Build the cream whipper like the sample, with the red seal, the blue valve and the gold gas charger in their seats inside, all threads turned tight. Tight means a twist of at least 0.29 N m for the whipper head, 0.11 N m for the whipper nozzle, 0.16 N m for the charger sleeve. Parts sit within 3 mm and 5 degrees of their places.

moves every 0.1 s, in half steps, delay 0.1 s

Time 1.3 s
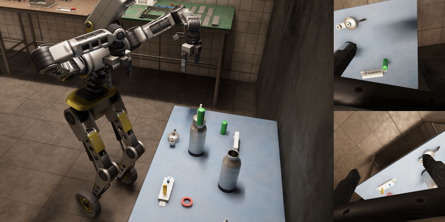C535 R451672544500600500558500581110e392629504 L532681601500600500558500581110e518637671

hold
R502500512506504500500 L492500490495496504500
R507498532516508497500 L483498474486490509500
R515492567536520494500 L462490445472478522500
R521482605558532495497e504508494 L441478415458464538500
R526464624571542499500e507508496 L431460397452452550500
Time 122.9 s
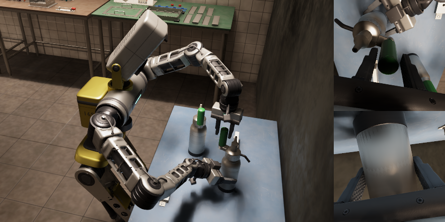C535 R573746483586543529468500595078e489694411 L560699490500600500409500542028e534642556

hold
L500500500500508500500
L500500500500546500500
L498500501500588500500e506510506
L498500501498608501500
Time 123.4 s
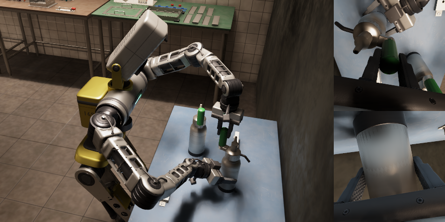C535 R573746483586543529468500595078e489694411 L560699489500600500421500562028e534644557

L500500500500610500500
L500500500500610500500e507514502
L500500500498612501500
L500500500498612501500e508512504
L500500500500612500500
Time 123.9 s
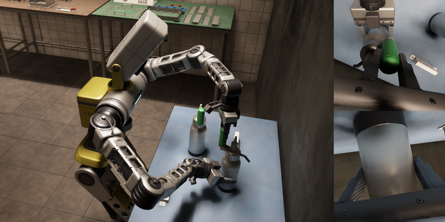C535 R573746483586543529468500595078e489694411 L560699490500600500512500599028e537648558

L499500498500612500500
L500500500501612502500e504512501
L500500500501610502500
L498500501500610500500
L498500501501612502500e504512501
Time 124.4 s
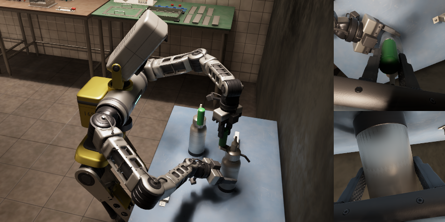C535 R573746483586543529468500595078e489694412 L560699489500600500591499541028e538652558

L498500501501612502500
L498500501501612502500
L498500501501612502500e503510497
L498500501501612502500
L498500501500612500500
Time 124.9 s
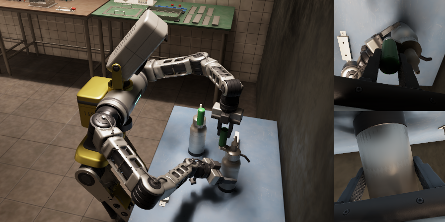C535 R573746483586543529468500595078e489694412 L560699489500600500582500443028e539655558

L498500501500612500500e503508501
L500500500501610502500
L500500500502610499500
L500500500500612500500e502506499
L501502502500612500500
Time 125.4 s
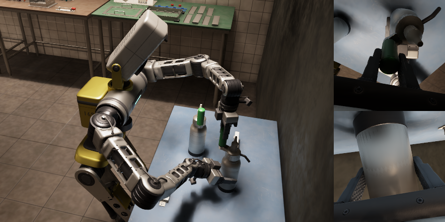C535 R573746483586543529468500595078e489694411 L560699489500600500503500400028e540657558

L500500500500612500500
L500500500502612499500e501508496
L500500500500604500512
L500500500500566500500
hold
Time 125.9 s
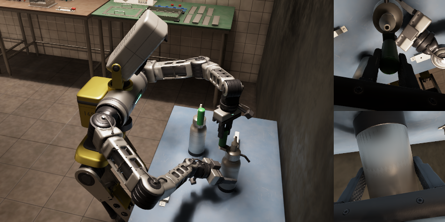C535 R573746483586543529468500595078e489694412 L560699489499600500414499450040e541659557

hold
L500500500500500500500
hold
hold
L500500500500452500500e498490501
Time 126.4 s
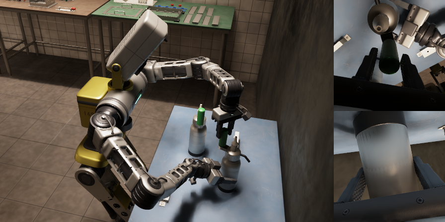C535 R573746483586543529468500595078e489694412 L560699489500600500411500454040e541659557

L500500500500404500500
L500500500500384500500
L500502500500382500500e498490501
L500502500502382499500
L500500500502382499500
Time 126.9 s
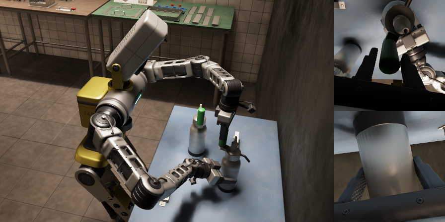C535 R573746483586543529468500595078e489694412 L560699489500600500480500402040e540657557

L500500500500382500500e497490503
L502500499500382500500
L500498500500382500500
L500500500500382500500e496488501
L500500500500382500500
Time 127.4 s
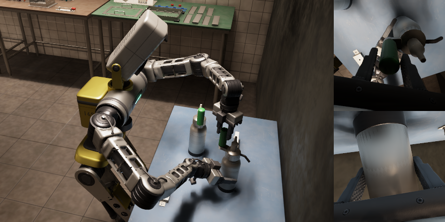C535 R573746483586543529468500595078e489694412 L560699489500600500578500437040e539654558

L500500500500382500500
L500500500500382500500e496486499
L500500500500382500500
L500500500500382500500
L500500500500382500500e494486500
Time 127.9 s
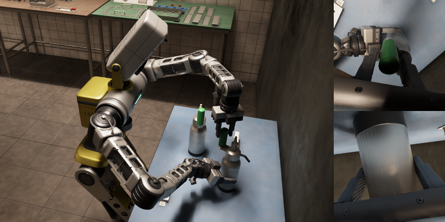C535 R573746483586543529468500595078e489694412 L560699489500600500592500540040e538652558

L500500500500382500500
L500500500500382500500
L500500500500382500500e492484501
L500500500500382500500
L500498500500382500500e491482499
